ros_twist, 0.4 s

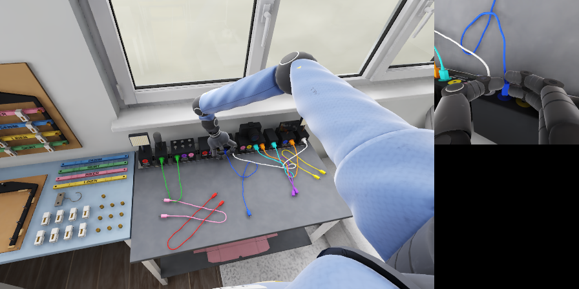R 815 -245 48, -8 -35 -93, 7 93 -35, 3, tips 0 -16 159, 15 6 160, -15 13 160. Base. Head -16 49. Camera 132 40 960, 63 -21 -75, -28 -96 4

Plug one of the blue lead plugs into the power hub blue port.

twist: {linear: {x: 0.022, y: -0.002, z: 0.003}, angular: {x: 0.01, y: 0.04, z: 0.00}}
gripper: {position: 0.000}
thumb: {thumb_x: 0.000, thumb_y: 0.000, thumb_z: 0.000}
index: {index_x: 0.000, index_y: 0.000, index_z: 0.000}
middle: {middle_x: 0.000, middle_y: 0.000, middle_z: 0.000}
cmd_vel: {linear: {x: 0.000, y: 0.000}, angular: {z: 0.000}}
head: {pan: 0.00, tilt: 0.00}
